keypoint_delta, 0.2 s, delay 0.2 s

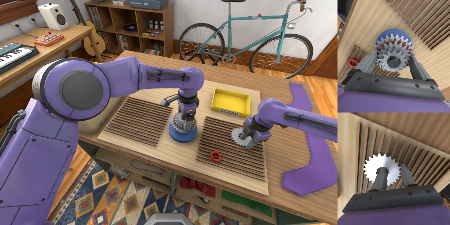R 346 582 323, 0 100 0, 19 0 -98, 39. L 68 506 392, 0 100 0, -20 0 98, 89. Base. Head 0 50. Camera 1431, 0 76 64, 100 0 0

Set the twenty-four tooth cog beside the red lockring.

R500491500507500461492500538 L500488500502501491498501510 B500500500
